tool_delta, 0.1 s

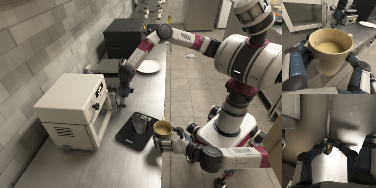R -168 698 780, -25 97 1, -8 -3 100, 18, tips 0 -19 145, 23 98 133, 0 16 146, -23 98 133. L 60 631 482, -68 24 70, 72 0 70, 76, tips 0 49 145, 23 -43 147, 0 -44 147, -23 -45 147. Camera 718, -4 63 78, 100 6 0

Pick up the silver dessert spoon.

R469497492499488506499t500501500i500503497m500500500r500503497 L501500500500500500485t500471496i500516498m500517499r500516499
